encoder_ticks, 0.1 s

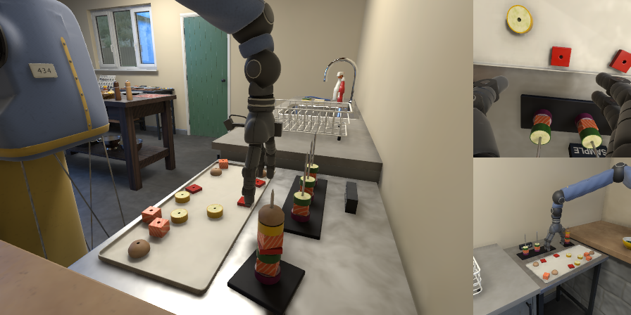R joints 113 23 -124 93 -65 19 73, 831 -119 79, 0 0 -100, 8 100 0, 128, tips 0 -76 176, 15 74 178, -15 74 178. Torso joints 658. Camera 917 -664 340, -24 91 -34, 97 25 1
3328,2311,642,3111,1313,2262,2879,128,0,-76,176,15,74,178,-15,74,178,658

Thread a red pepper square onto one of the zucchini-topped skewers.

3324,2313,641,3154,1331,2244,2886,112,0,-70,176,15,62,178,-15,62,178,657
